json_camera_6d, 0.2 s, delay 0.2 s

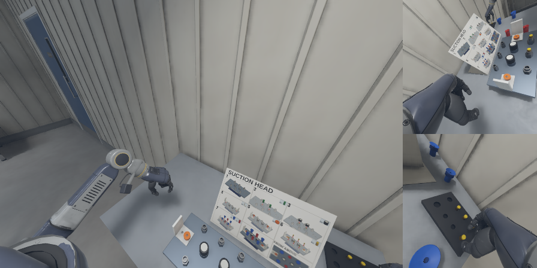R 663 537 478, 0 84 54, 17 -53 83, 17, tips 15 24 125, 15 70 126, 6 44 74, -10 40 66, -22 39 60. L -166 250 581, 0 84 54, -96 14 -22, 22, tips 15 -21 124, 15 -73 125, 6 -43 74, -10 -40 66, -21 -39 60. Base. Camera 765, 0 -84 -54
{"right": {"position": [0.663, 0.537, 0.478], "rotation": [-0.985, -0.091, 0.144, 0.170, -0.528, 0.832], "gripper": 0.017, "thumb": [0.015, 0.024, 0.125], "index": [0.015, 0.070, 0.126], "middle": [0.006, 0.044, 0.074], "ring": [-0.010, 0.040, 0.066], "little": [-0.022, 0.039, 0.060]}, "left": {"position": [-0.166, 0.250, 0.581], "rotation": [0.266, 0.519, -0.812, -0.964, 0.144, -0.224], "gripper": 0.022, "thumb": [0.015, -0.021, 0.124], "index": [0.015, -0.073, 0.125], "middle": [0.006, -0.043, 0.074], "ring": [-0.010, -0.040, 0.066], "little": [-0.021, -0.039, 0.060]}, "base": [0.000, 0.000, 0.000]}

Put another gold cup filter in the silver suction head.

{"right": {"position": [0.663, 0.542, 0.481], "rotation": [-0.986, -0.090, 0.143, 0.169, -0.528, 0.832], "gripper": 0.015, "thumb": [0.015, 0.027, 0.125], "index": [0.015, 0.066, 0.126], "middle": [0.006, 0.044, 0.073], "ring": [-0.010, 0.040, 0.065], "little": [-0.021, 0.039, 0.060]}, "left": {"position": [-0.166, 0.250, 0.581], "rotation": [0.266, 0.519, -0.812, -0.964, 0.145, -0.224], "gripper": 0.022, "thumb": [0.015, -0.021, 0.124], "index": [0.015, -0.073, 0.125], "middle": [0.006, -0.043, 0.074], "ring": [-0.010, -0.040, 0.066], "little": [-0.021, -0.039, 0.060]}, "base": [0.000, 0.000, 0.000]}
